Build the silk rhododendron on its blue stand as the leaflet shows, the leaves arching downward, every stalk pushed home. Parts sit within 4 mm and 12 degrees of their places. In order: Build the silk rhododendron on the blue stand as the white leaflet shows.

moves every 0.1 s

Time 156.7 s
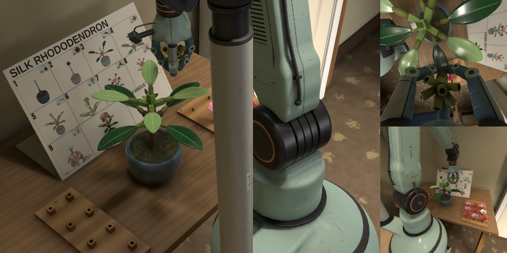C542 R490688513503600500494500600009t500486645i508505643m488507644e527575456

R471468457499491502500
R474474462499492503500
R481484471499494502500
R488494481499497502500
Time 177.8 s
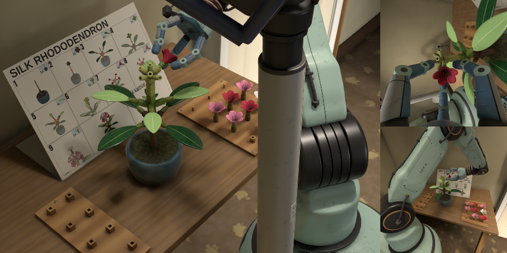C542 R487678507441534427559580490042t500470647i525514646m475514647e537601487

R505498506
R506498507i505503500
R507497508
R507494509
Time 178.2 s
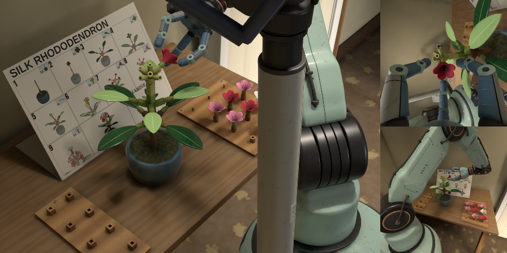C542 R490677510441534427559580490058t500463647i532518646m468518647e539602488

R507493511
R510494515501500500500
R516498521502500501500t500506500i495497500m506497500
R526508531504500502500t500512500i490494500m511494500
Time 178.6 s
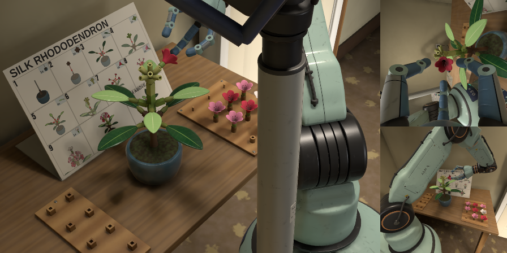C542 R495675517441535427558581492056t500464647i531518646m469518647e541604491

R535518539506500503500t500512500i490494500m511494500
R541526540508500503500t500513500i490494500m511494500
R544531538510500504500t500506500i495497500m505497500
R545534535511500503500t500505498i494497498m506496497
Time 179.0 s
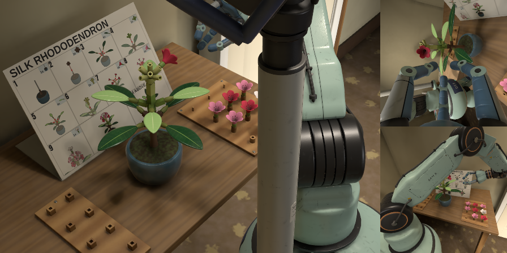C542 R512685534439540432554584501028t500479647i520511647m481511647e550616501

R547537532511500503500t500504500i496498500m504497500
R549538528510500503500i496498500
R550537524510499502500t500500501i499500501m500500501
R551537521510499501500t500505498i494497497m506497497
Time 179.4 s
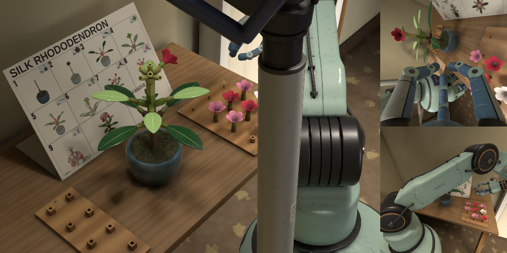C542 R530699546437546437550585512020t500482647i516509646m484509647e562631509

R553538518510499501500t500501500i499499500m501500500
R554539513510499501500
R555540509510499501500t500498501
R553541504510498501500
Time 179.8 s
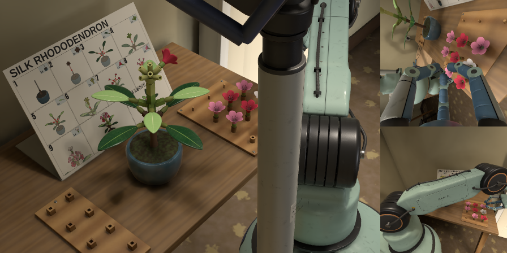C542 R556718553437554444548584527017t500483647i515508646m486508647e575647512

R548542499509498501500
R534540493507499500500
R518535489505499500500
R506521491503499499500
